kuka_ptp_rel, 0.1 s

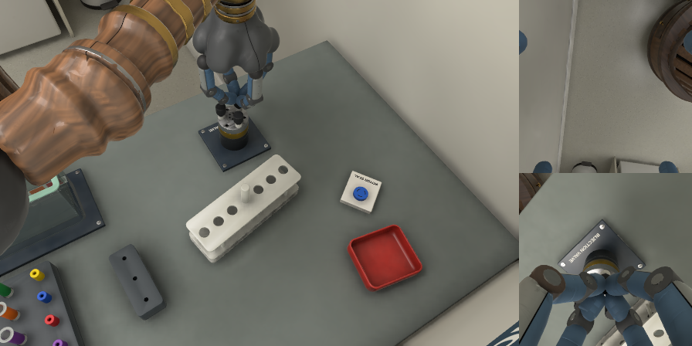R joints 38 95 -92 110 94 -86 126, 633 -103 121, 0 0 -100, 58 -82 0, 6, tips 0 -13 176, 12 0 176, -1 12 176, -13 -1 176. L joints -102 -66 103 136 82 -115 144, 467 357 109, 0 -1 -100, 0 -100 1, 195, tips 0 110 179, 110 0 179, 0 -110 179, -110 0 179. Torso joints 264. Base. Camera 688 -595 688, -1 50 -86, 100 6 2

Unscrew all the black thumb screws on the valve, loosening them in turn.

R: PTP_REL {A1 0.01, A2 -0.04, A3 0.03, A4 -0.02, A5 0.03, A6 -0.05, A7 -10.39}
R: GRIP(0.0)
R: SET_thumb({thumb_x 0.0, thumb_y 1.7, thumb_z -1.4})
R: SET_index({index_x -1.9, index_y 0.0, index_z -1.1})
R: SET_middle({middle_x -0.2, middle_y -2.0, middle_z -1.9})
R: SET_ring({ring_x 1.2, ring_y -0.1, ring_z -1.0})
